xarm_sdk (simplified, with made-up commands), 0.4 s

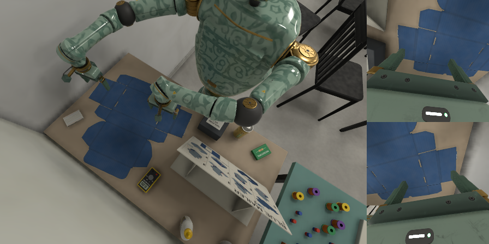R 555 -415 178, -2 5 -100, 30 -95 -5, 110. L 449 -73 179, 1 -6 -100, 29 -96 6, 110. Base. Camera 662 172 897, -31 -18 -93, -65 76 7
right.set_servo_cartesian([554.9, -415.0, 177.5, -177.1, 0.1, 17.4])
right.set_gripper_position(850)
left.set_servo_cartesian([449.2, -72.8, 179.0, 176.7, 0.3, 16.7])
left.set_gripper_position(850)
base.move(0.0, 0.0, 0.0)

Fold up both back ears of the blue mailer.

right.set_servo_cartesian([555.6, -415.1, 141.0, -177.0, 0.0, 17.4])
left.set_servo_cartesian([449.3, -72.6, 142.7, 176.7, 0.3, 16.7])
